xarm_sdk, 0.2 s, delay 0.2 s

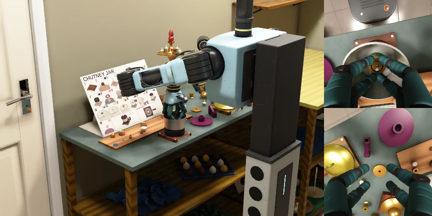R 453 -279 129, 0 0 -100, 38 92 0, 30, tips 18 -23 131, 19 23 131, -19 23 131, -19 -23 131. L 383 3 79, -1 -2 -100, 20 98 -2, 5, tips 20 8 131, 19 -13 131, -19 -8 131, -19 4 131. Base. Camera -919 1446 887, 64 -67 -36, -73 -69 -1
right.set_servo_cartesian([453.3, -279.1, 129.5, 179.9, 0.0, 157.5])
right.set_gripper_position(226)
right.move_thumb(18.2, -22.8, 131.2)
right.move_index(18.6, 23.1, 130.9)
right.move_middle(-18.6, 23.1, 131.3)
right.move_ring(-18.6, -23.0, 131.3)
left.set_servo_cartesian([383.2, 3.5, 78.9, -178.9, -0.3, 168.2])
left.set_gripper_position(38)
left.move_thumb(19.9, 7.8, 130.7)
left.move_index(18.6, -13.4, 131.0)
left.move_middle(-18.6, -7.9, 130.8)
left.move_ring(-18.6, 4.3, 130.5)
base.move(0.0, 0.0, 0.0)

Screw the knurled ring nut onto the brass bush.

right.set_gripper_position(224)
right.move_index(18.6, 23.4, 130.8)
right.move_middle(-18.6, 23.5, 131.2)
right.move_ring(-18.6, -22.4, 130.9)
left.set_servo_cartesian([384.7, 1.2, 78.3, -178.8, -0.4, 124.7])
left.set_gripper_position(0)
left.move_thumb(18.9, 1.6, 127.8)
left.move_index(18.6, -3.5, 127.0)
left.move_middle(-18.6, 1.0, 126.8)
left.move_ring(-18.6, -3.9, 126.6)
